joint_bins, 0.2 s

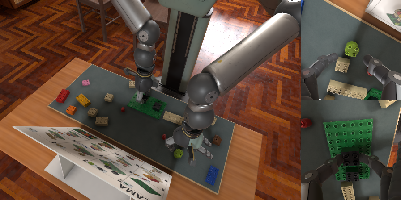R joints 105 0 -126 93 -54 14 0, 491 18 58, -1 0 -100, -100 -3 1, 25, tips 0 -22 144, 23 87 141, 0 21 146, -23 87 141. L joints 100 26 -125 70 -62 18 -111, 642 249 67, 1 -1 -100, 38 -93 1, 45, tips 0 32 145, 23 -102 129, 0 -31 147, -23 -102 129. Torso joints 671. Base. Camera 922 233 688, -55 -23 -80, -45 89 5

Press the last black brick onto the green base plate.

124 127 126 125 129 126 127 20 128 128 128 128 128 128 128 128 128 128 128 128 128 128 128 128 128 128 128 92 128 128 128 128 128 128 128 128 128 128 128 128 128 128 128 128
